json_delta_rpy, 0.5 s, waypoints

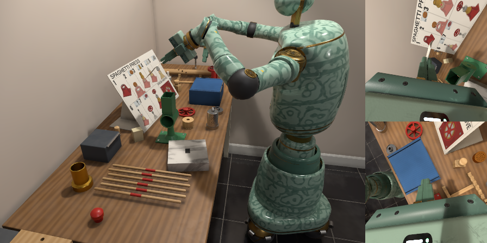R 557 -97 194, 3 46 -89, 100 -7 0, 0. L 556 373 334, 81 14 -57, -56 -9 -82, 0. Base. Camera 48 1299 659, 37 -78 -50, -91 -41 -3

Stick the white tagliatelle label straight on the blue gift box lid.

{"right": {"position": {"x": 0.1, "y": 0.2, "z": -0.1}, "grip": 0.01}, "left": {"position": {"x": -24.3, "y": -193.4, "z": -60.9}, "rotation": {"roll": -0.2, "pitch": 0.3, "yaw": -0.2}}, "base": {"forward": 0.1, "left": 0.2, "turn_left": 0.0}}
